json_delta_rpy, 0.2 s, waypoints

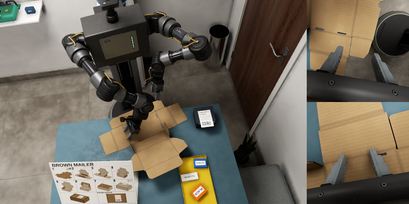R 514 -112 17, 6 -55 -83, -99 -10 0, 48. L 369 125 141, 13 -20 -97, -99 -9 -11, 60. Base. Camera 1265 -56 1489, -53 10 -84, 29 95 -7

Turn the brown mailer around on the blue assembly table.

{"right": {"position": {"x": 0.7, "y": -1.5, "z": -0.1}, "rotation": {"roll": 0.0, "pitch": 0.0, "yaw": 0.1}, "grip": 0.36}, "left": {"position": {"x": 0.6, "y": -1.7, "z": -0.2}}, "base": {"forward": 0.1, "left": 0.0, "turn_left": 0.0}}
